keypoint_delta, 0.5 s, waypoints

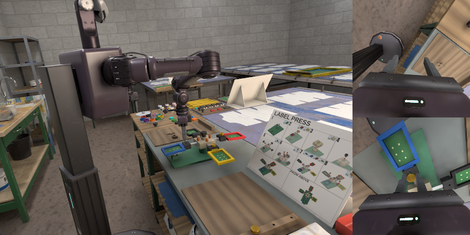R 3 445 1105, 1 100 0, 4 0 100, 24. L -327 364 1397, 0 100 0, 70 0 72, 70. Base. Camera 575, -3 29 96, 100 9 0

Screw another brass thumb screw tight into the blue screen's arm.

R502517499498499510497499488 L500500499504499504497500498 B500500500
